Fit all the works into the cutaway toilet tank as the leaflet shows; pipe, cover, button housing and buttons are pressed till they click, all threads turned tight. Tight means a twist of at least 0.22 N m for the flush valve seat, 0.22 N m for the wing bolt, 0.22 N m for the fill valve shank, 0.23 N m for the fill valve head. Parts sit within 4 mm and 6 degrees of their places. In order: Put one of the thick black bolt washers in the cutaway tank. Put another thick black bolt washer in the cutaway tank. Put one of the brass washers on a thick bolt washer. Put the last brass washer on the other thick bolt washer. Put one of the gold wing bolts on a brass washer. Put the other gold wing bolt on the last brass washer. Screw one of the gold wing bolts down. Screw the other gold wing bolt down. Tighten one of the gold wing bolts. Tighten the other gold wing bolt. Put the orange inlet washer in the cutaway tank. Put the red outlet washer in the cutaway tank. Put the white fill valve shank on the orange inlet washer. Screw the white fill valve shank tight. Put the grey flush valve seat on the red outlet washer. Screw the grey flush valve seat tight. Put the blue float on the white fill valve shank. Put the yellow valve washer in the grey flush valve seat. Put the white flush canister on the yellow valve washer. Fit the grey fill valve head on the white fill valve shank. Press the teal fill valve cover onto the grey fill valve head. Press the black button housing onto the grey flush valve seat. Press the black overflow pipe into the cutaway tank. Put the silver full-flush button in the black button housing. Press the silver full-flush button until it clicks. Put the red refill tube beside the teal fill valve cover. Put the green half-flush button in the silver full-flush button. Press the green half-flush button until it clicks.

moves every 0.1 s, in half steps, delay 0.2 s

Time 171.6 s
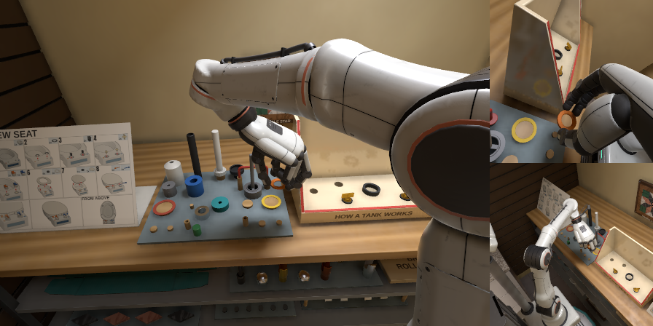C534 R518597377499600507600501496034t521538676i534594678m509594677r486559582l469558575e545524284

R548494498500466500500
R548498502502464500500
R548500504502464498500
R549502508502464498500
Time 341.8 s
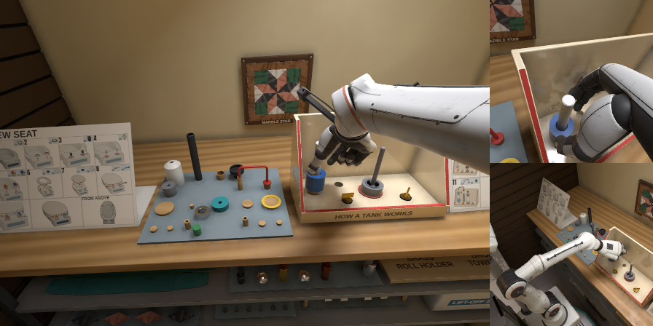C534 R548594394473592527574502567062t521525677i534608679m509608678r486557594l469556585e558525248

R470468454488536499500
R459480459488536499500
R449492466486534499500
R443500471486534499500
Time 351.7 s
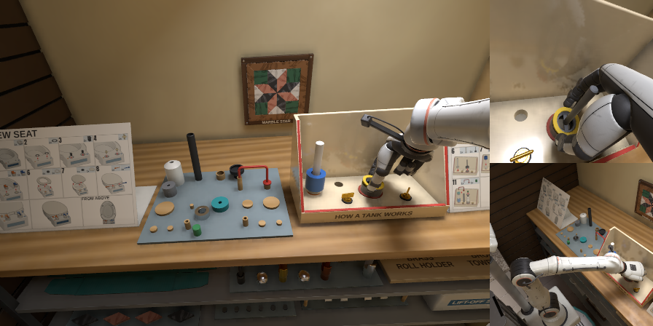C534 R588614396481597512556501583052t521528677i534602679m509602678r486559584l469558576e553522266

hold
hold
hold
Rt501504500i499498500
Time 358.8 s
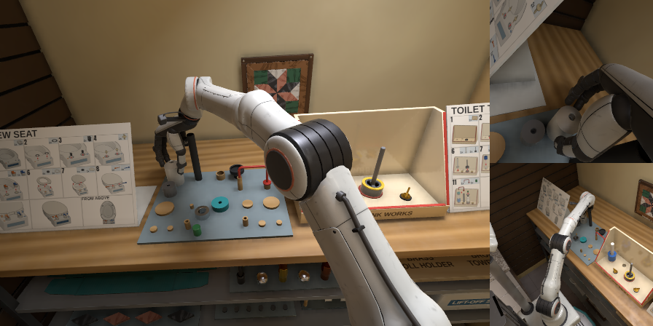C534 R430614424491599489424500564064t521524677i534609678m509609678r486557594l470555584e520551326

hold
Rt500503500i500498500m500497500
Rt500505500i500495500m500495500
Rt500505500m500495500
R502500498t500505500i500496500m500495500
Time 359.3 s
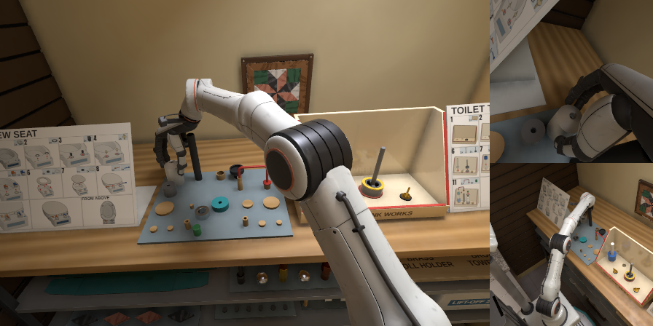C534 R430615424491599489424500564059t521526677i534607678m509607678r486557594l470555584e520551326

Rt500504500i500496500m500495500
Rt500504500i500496500m500495500
Rt500499500i500496500m500499500
Rt500499500i500496501
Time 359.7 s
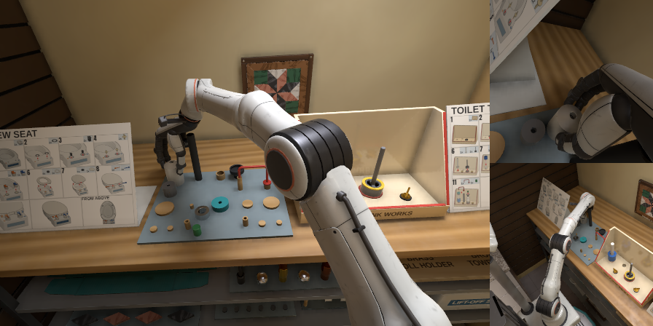C534 R430614424491599489424500564049t521530677i534601678m509601678r486557594l470555584e520551326

Rt500502499i499501500m500499499
Rt501509499i499499500m500496499r500500499l500500499
Rt501515498i499497499m500494499r500500496l501500496
Rt501516497i499493498m500492498
Rr500500496l501501496
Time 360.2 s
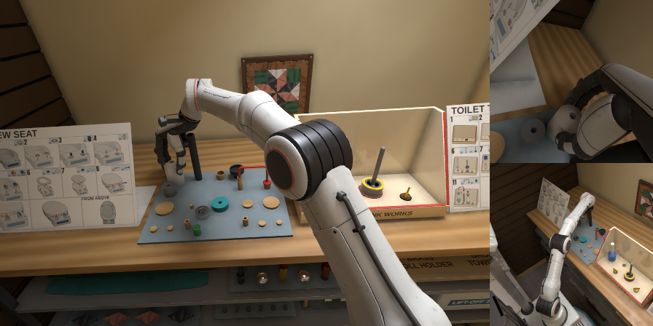C534 R430614424491599489424500564047t522532677i533600678m509600678r486557592l470556583e520551326

Rt500515497i499492498m500491497r500500496l501501496
Rr500501496
Rr500501496l500501497
Rr500501496l500501497
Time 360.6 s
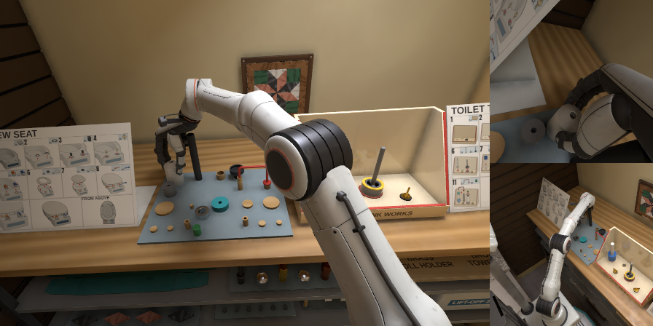C534 R430614424491599489424500564046t522532676i533600678m509600678r486557587l470557578e520551326

R502496498
R502478498r500501496l500501497
R504454498502504500500
R508426495502510500500
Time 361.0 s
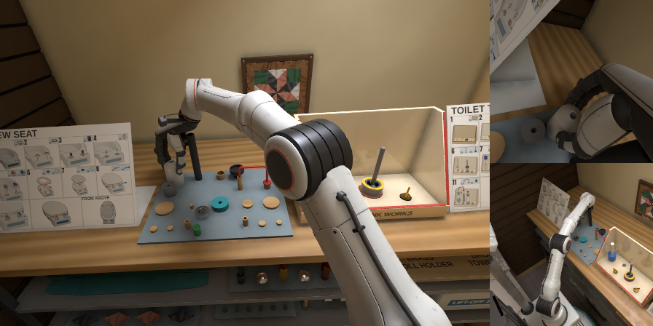C534 R430613424491599489424500564046t521532677i533600678m509600678r486558582l470558574e520551326

R513406489500514500500i500493499r499502499l500501499
R526396480500518500500
R540402471500522500500
R557414461500524500500
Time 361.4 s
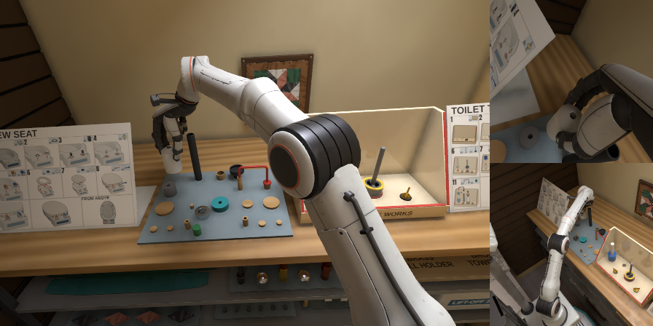C534 R433594422489599490431500572046t521532677i534600678m509600678r486560580l469559573e522546321

R570430454500524498500
R584446449500526498500
R592462444498526498500r500501499
R596476444498528498500
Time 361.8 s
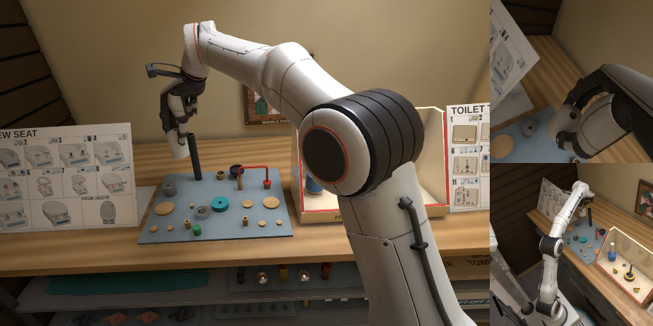C534 R448578413487599493446499584046t521532677i534600678m509600678r486560580l469559572e533532306

R600486444498530496500
R602490445498530496500
R602494449498528496500
R605494455500530496500
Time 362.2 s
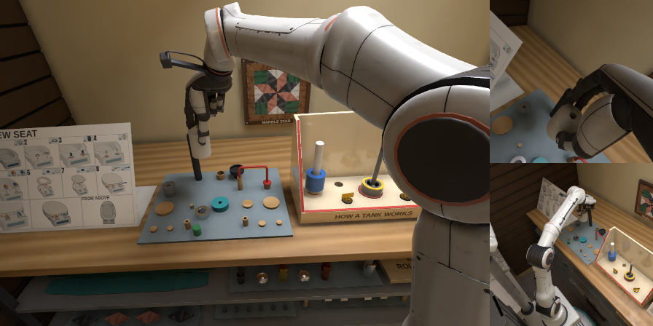C534 R468574401485599496466499594046t521532677i534600678m509600678r486561579l469559572e546524286

R607492461498530496500
R608486467498530496500
R608482475498530496500
R609476481498530496500
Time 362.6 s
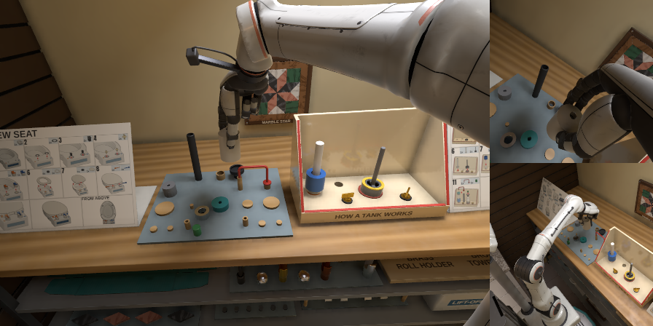C534 R491571393484599499488499599046t521532677i534600678m509600678r486561579l469559572e555522269

R609472487498530496500
R605466489498530496500
R605466487498528496500
R608476491498528496500
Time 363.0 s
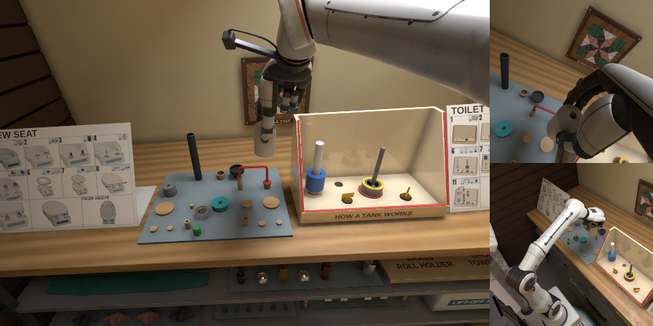C534 R514565390484599503511499599046t521532677i534600678m509600678r486561579l469559572e559523259

R610488497498528496500
R613498503498526496500
R615502509500524496500
R613508513500522498500
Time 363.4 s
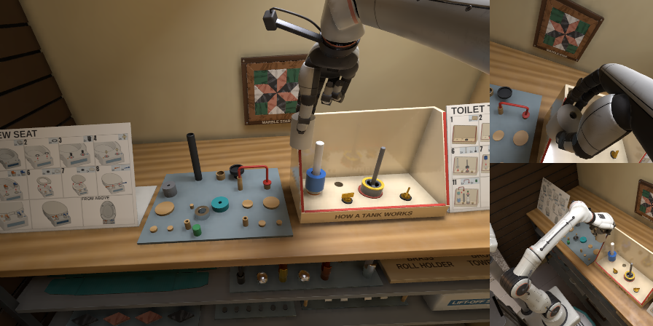C534 R537561389485599505531500595046t521532677i534600678m509600678r486561579l469559572e557524254

R614510515500520498500
R612510517498516496500
R612512517500512496500
R612516519
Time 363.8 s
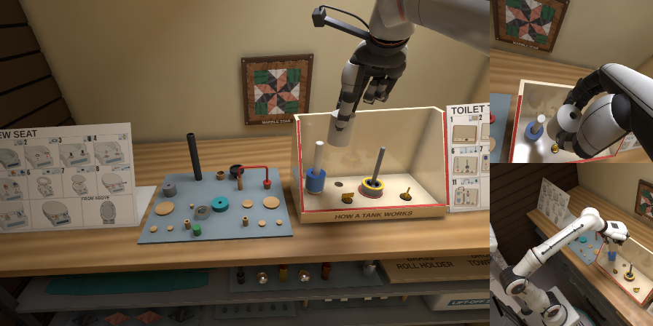C534 R561562391486599507544500590046t521532677i534600678m509600678r486561579l469559572e553524255

R610516517
R592520517500502498500
R565522511
R535516505
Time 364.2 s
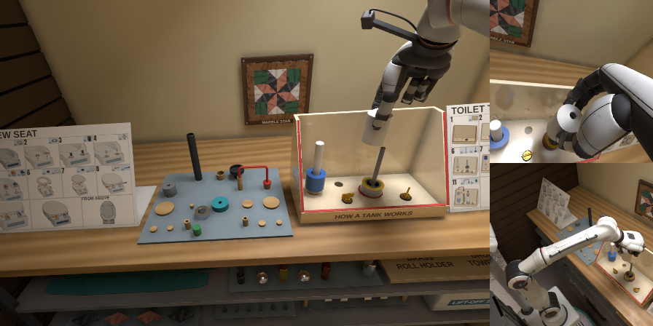C534 R584565395486599507547500588046t521532677i534600678m509600678r486561579l469559572e552523262

hold
hold
hold
R500502500
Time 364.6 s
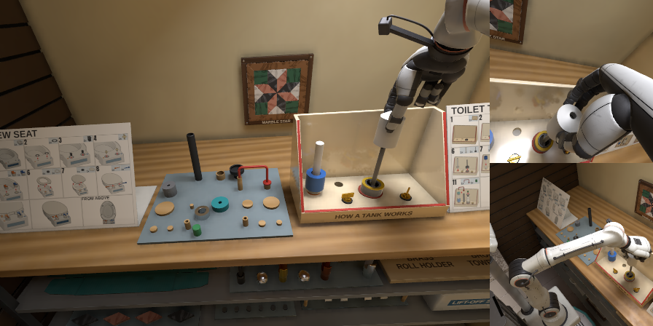C534 R588567396487599507547500588046t521532677i534600678m509600678r486561579l469559572e552523264

hold
R500504502
hold
R498502500
hold
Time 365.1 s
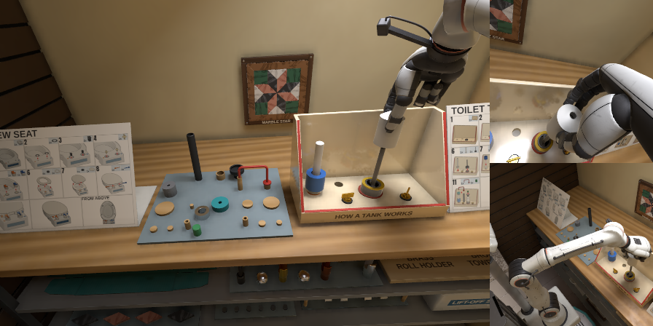C534 R588567396487599507547500588046t521532677i534600678m509600678r486561579l469559572e552523264

hold
R502524498
R502548498502500500500
R502566498
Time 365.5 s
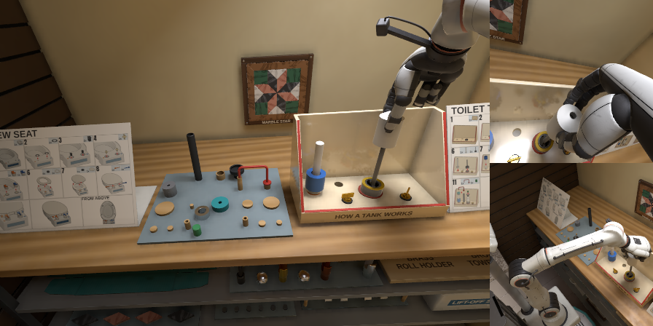C534 R588568396488599507547500588046t521532677i534600678m509600678r486561579l469559572e552523263

R500570498504500502500
R500568498
R500558498
R500542500
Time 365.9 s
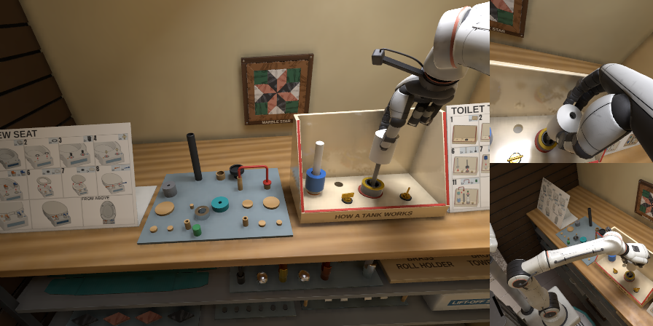C534 R588582396487599509547498588046t521532677i534600678m509600678r486561579l469559572e551523261

R500526500
hold
hold
hold
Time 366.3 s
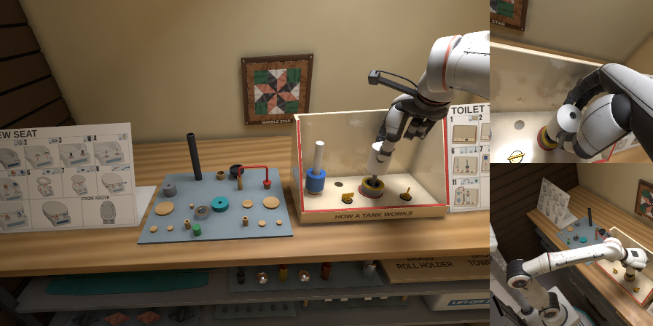C534 R588589396487599509547498588046t521532677i534600678m509600678r486561579l469559572e551523261

R500502500
hold
R500504500
R500508498500500498500
R500510498
R500508500
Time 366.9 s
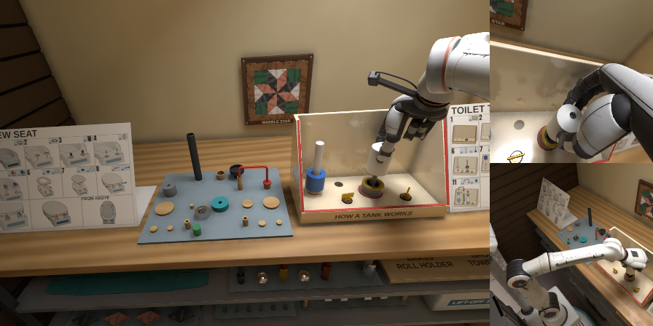C534 R588589396487599509547498588046t521532677i534600678m509600678r486561579l469559572e551523261

R502510500
R502512500
R500512500
R500510498
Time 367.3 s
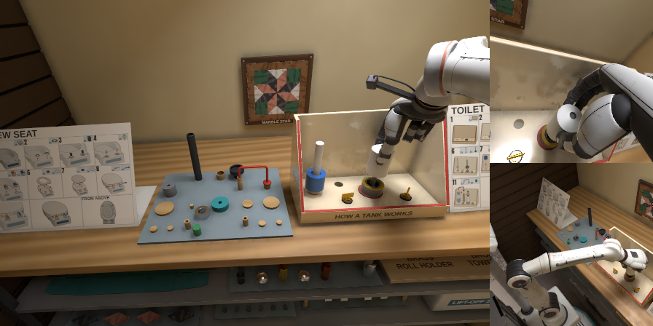C534 R588591396488599509547498588046t521532677i534600678m509600678r486561579l469559572e551523261

R500510498
R500510500
R500508500
hold
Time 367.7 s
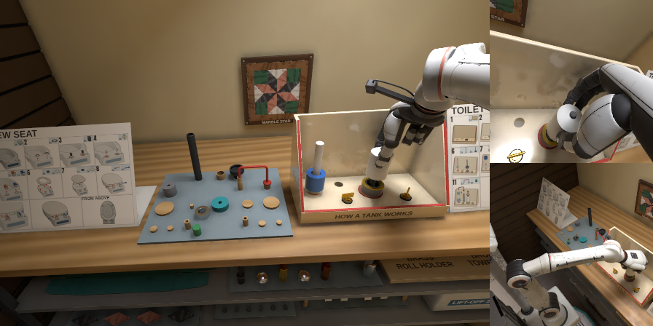C534 R588593396488599509547498588046t521532677i534600678m509600678r486561579l469559572e551523261

hold
R500520500
R500538500
R500536500
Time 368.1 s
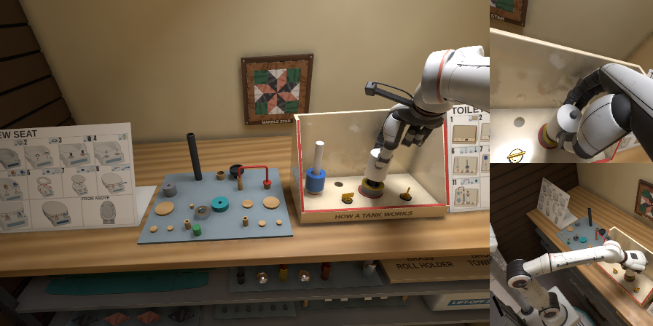C534 R588594396488599509547498588046t521532677i534600678m509600678r486561579l469559572e551523261

R500522498502500500500
hold
hold
hold
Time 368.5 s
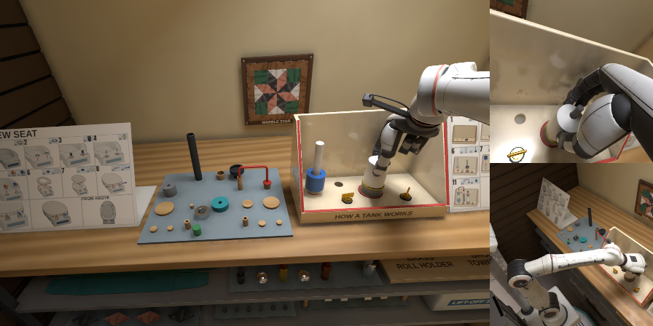C534 R588600396488599509547498588046t521532677i534600678m509600678r486561579l469559572e551523262

R500502500t501511498i499494499m499493499
Rt500504500i500498500m500498500
Rt500499500i500501500m500501500
Rt500499500i500501500
Rt500499500i500502500m500502500
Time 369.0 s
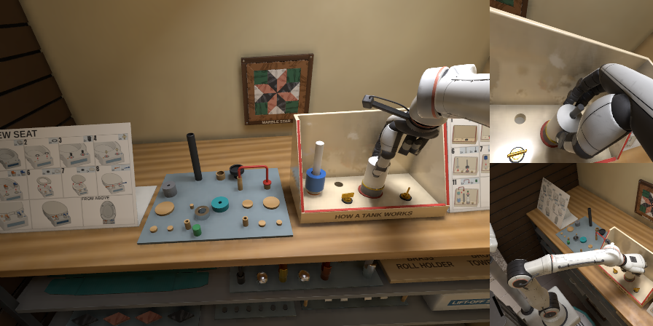C534 R588600396488599509547497588047t521531677i534600678m509600678r486561579l469559572e551523262

Rt500498500i500502500m500502500
Rt500494500i500506500m500506500r500499502l500499502
Rr500496505l500500504
Rr500497509l501497507
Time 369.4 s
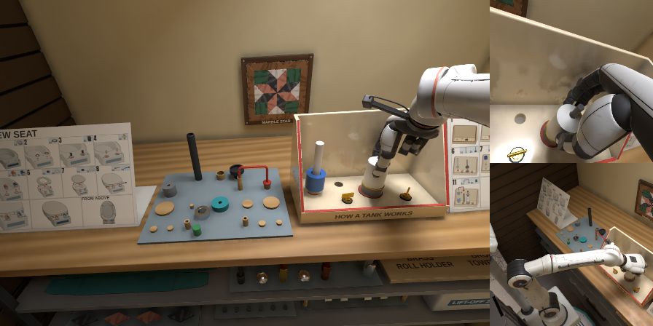C534 R588600396488599509547497588052t521529677i534603678m509603678r486561580l469559572e551523262

Rt500499500r500499506l501499504
R502500500i499501500r500500504l501498506
R500482500r500500503l501498504
R500460500r500499504l501498504
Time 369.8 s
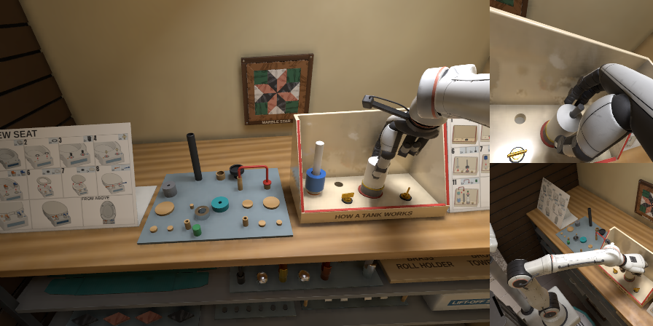C534 R588600396488599509547497588062t521524677i534607678m509608678r486557588l469557579e551523262

R496442498500498500500r500500503l501500502
R488432497500494500500t500504500i500497500m500497500r500500503l500500502
R461428493502492498500i500498500m500498500
R433432489504488498500t501508499i500496499m500496499r500500499l500500498
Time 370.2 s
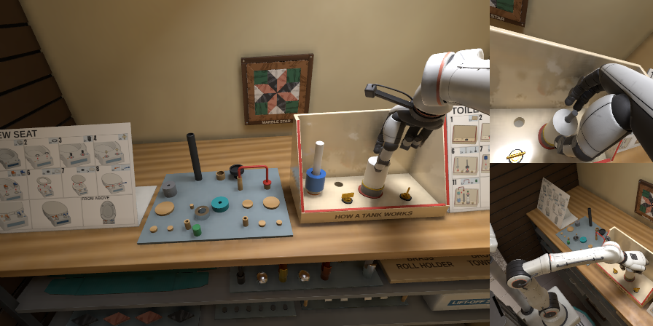C534 R587590396488599510546497589062t521525677i533608678m509608678r486557592l470555584e551523260

R410448483504486498500t500502500i500499500m500499500r500500501l501500500
R400466480504486498500t500506499i500496500m500496499r500500499l501500499
R394480479504484498500t500498500i500499500m500500501r500500501l501500501
R392488475504482498500t500498500l500500501
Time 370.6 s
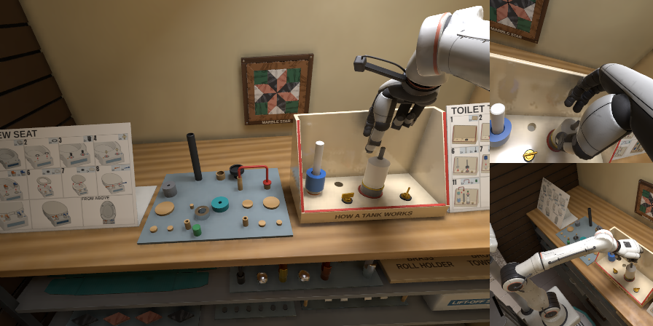C534 R572577393489599511538493592052t522530676i533605678m509604678r486557593l470555584e551525251

R391494473504482498500i500501500m500501500
R391496471504482500500
R393500473504480500500
R394508477504480500500
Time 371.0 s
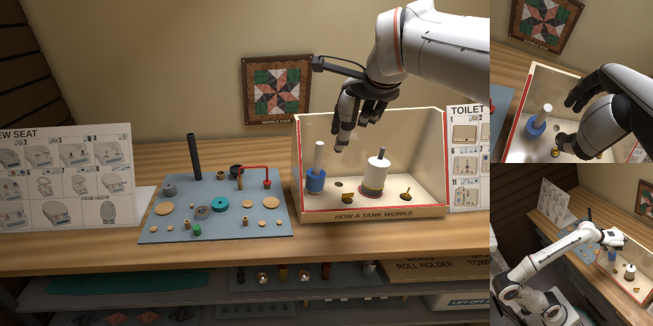C534 R549574388491599514526489596053t521529676i533604678m509604678r486557593l470555585e557527243

R392518485504480500500
R393528493504478498500
R394538503504478498500
R397542511504480500500
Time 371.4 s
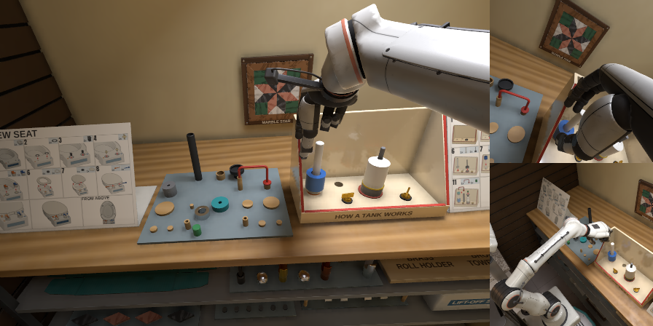C534 R526575384492598516512485598053t521529676i533604678m509604678r486557593l470555585e564527243

R397546517504480500500
R399546520504480500500
R402546524504480500500
R402546526506480500500
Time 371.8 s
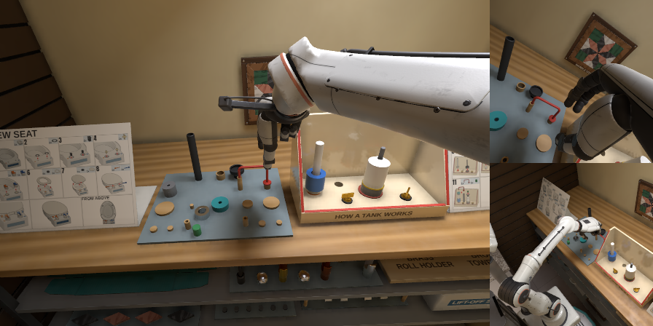C534 R503583386493598518497481598053t521529676i533604678m509604678r486557593l470555585e564524254

R402544526506482500500
R400544526506484500500
R400544528506484500500
R400544530506484500500
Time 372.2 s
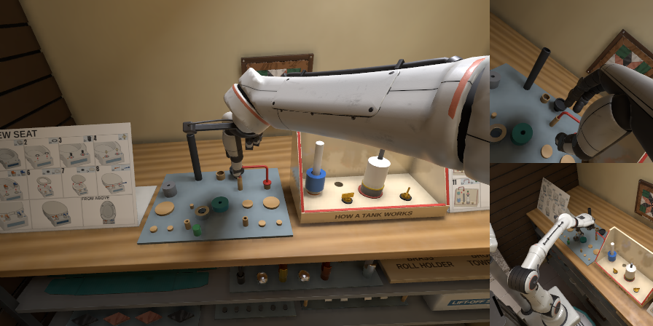C534 R482592392493598520483479596053t521529676i533604678m509604678r486557593l470555585e557522267

R402542530504484500500
R400544528504486500500
R402542530504488502500
R402544530504490502500
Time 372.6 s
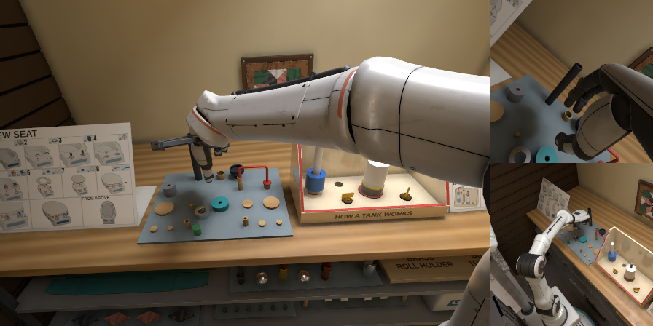C534 R460600398492597522472477593053t521529676i533604678m509604678r486557593l470555585e545523281

R402544532
R408546530
R424544524
R447536518
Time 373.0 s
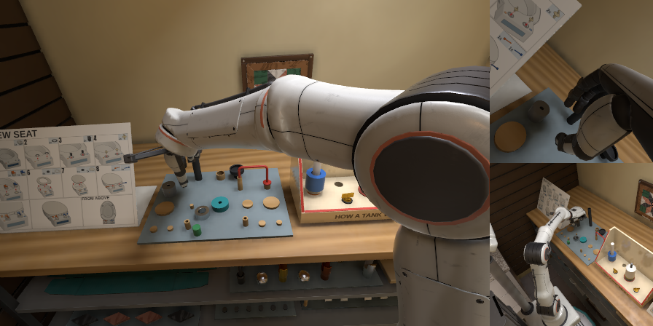C534 R439609404492597523466476591053t521529676i533604678m509604678r486557593l470555585e530529294

R473522510
hold
hold
hold
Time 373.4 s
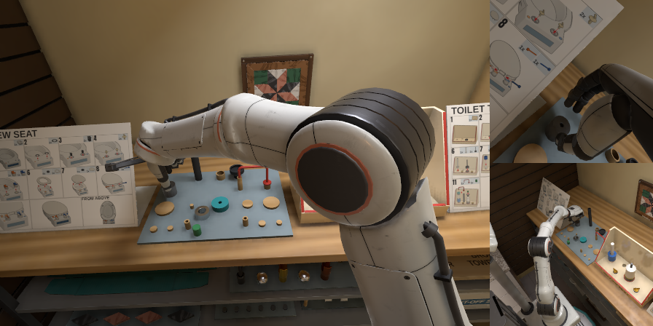C534 R429615407492597523466475591053t521529676i533604678m509604678r486557593l470555585e524532298

hold
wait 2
R504500500
hold
hold
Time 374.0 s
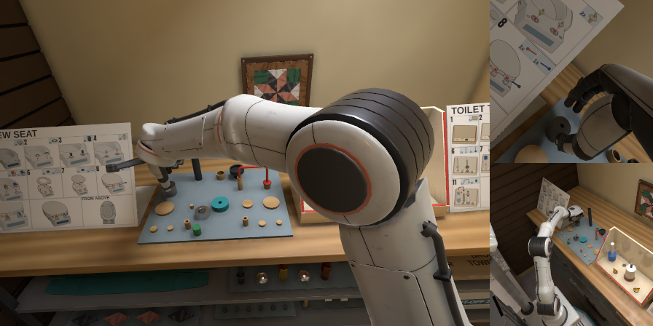C534 R429615408491597524467474591053t521529676i533604678m509604678r486557593l470555585e524532298

hold
R500516500
R500532500
R502538498
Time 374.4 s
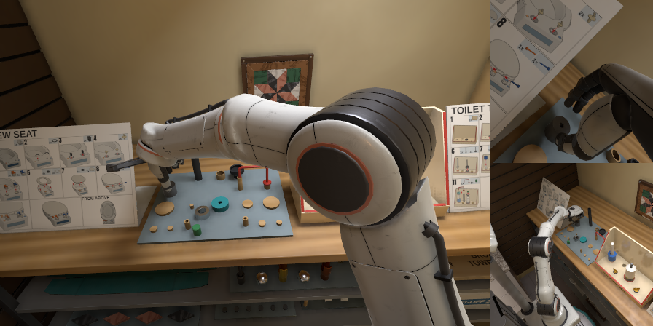C534 R429616408491597524467474591053t521529676i533604678m509604678r486557593l470555585e524532298

R502532498
R502522500502500500500
R502518500
hold
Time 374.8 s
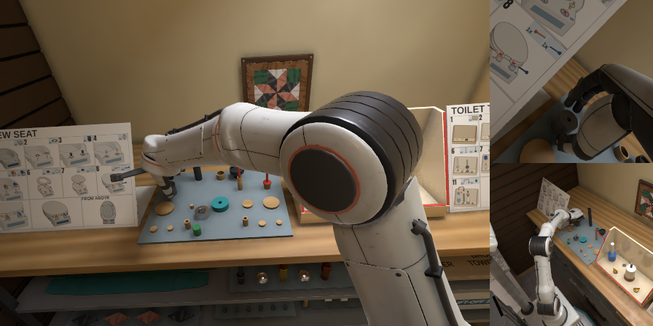C534 R429623408491597524467474591053t521529676i533604678m509604678r486557593l470555585e523533299

hold
hold
Rt500505500i500496500m500496500
hold
Ri500496500m500496500
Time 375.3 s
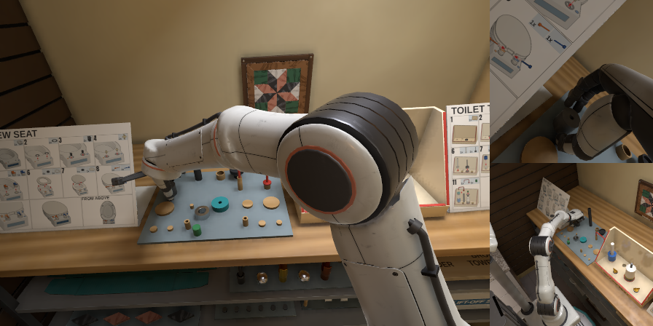C534 R429624408491597524467474591053t521529676i533604678m509604678r486557593l470555585e522533300

Rt500503500i500496500m500496500
Rt500503500i500496500m500496500
Rt500503500i500496500m500496500
Rt500499500i500496500m500501500
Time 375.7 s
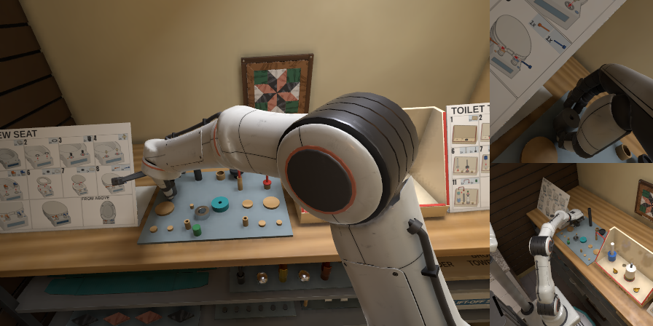C534 R429624408491597524467474591042t522535676i533598678m509598678r486557593l470555585e522533300

Rt500504499i500499499m500499499
Rt501512498i500496499m500495499r500501497l501501497
Rt501520495i499493498m500491497r500500496l501501496
Ri499491498r500500496
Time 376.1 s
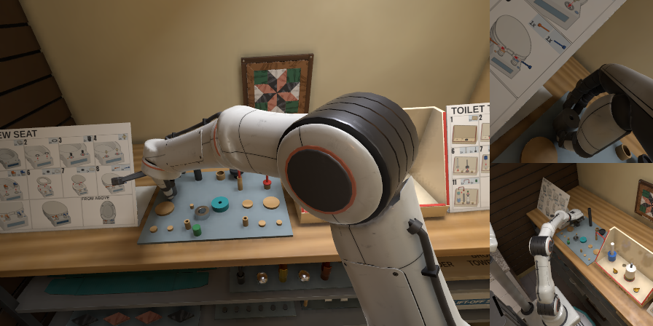C534 R429624408491597524467474591039t521535676i534596678m509597677r486557593l470555585e522533300

Rt502518496i499490498m500491497r500500496l501501496
Rr500500496
Rr500501496l501501497
Rr500501496l500501497
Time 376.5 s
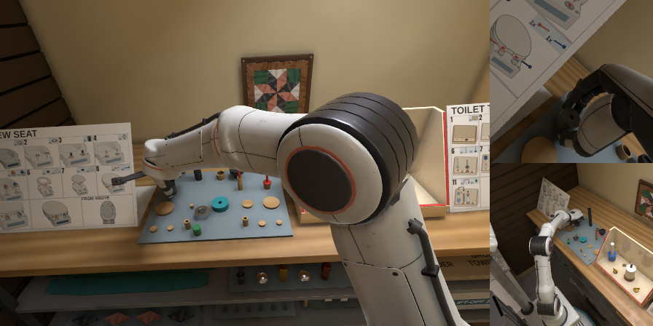C534 R429624408491597524467474591036t521538676i534595678m509595677r486557588l470557579e522533300

R504494498
R506480498i498491498r499501496l500501497
R522464496
R549454490500498500500r499501497l500501497
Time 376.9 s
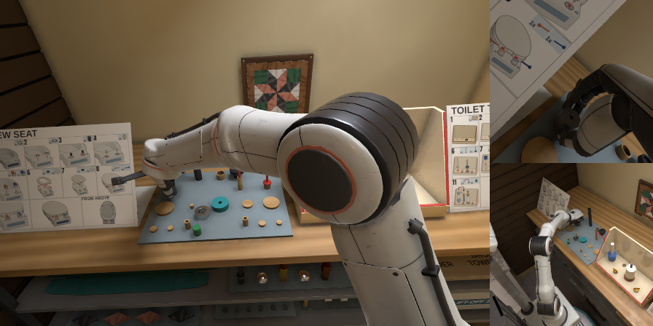C534 R429623408491597524467474591036t521537676i534595678m509595677r486558584l470558576e523533299

R573450484
R587448481498496500500r500502498
R595446480
R599446480498496498500
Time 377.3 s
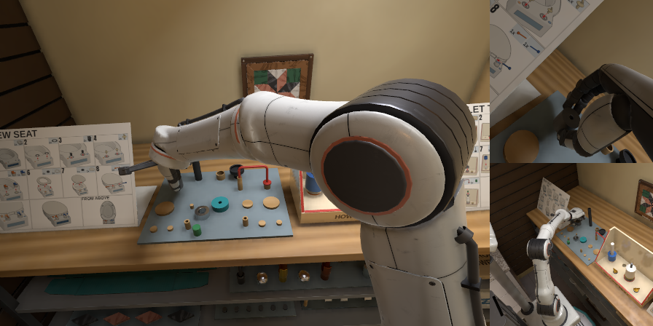C534 R441613405491596525466474590036t521537676i534595678m509595677r486559580l469559573e535527291

R597448478500494498500
R597448480
R597448480498496498500
R597450480498494498500
